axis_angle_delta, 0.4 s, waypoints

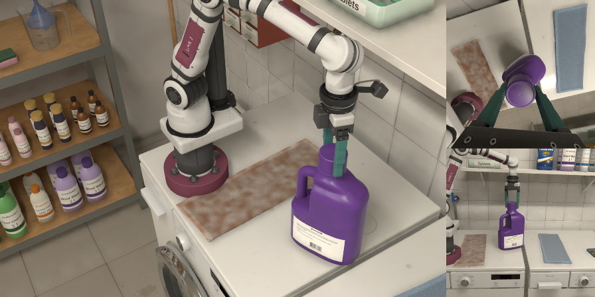R 364 144 266, 1 0 -100, 94 -35 1, 56. Camera 979 -407 1025, -67 34 -66, 50 87 -6

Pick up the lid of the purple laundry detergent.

position: -0.1 0.0 -1.0; rotation: 0.01 0.00 -1.00 51.2; gripper: 4.7
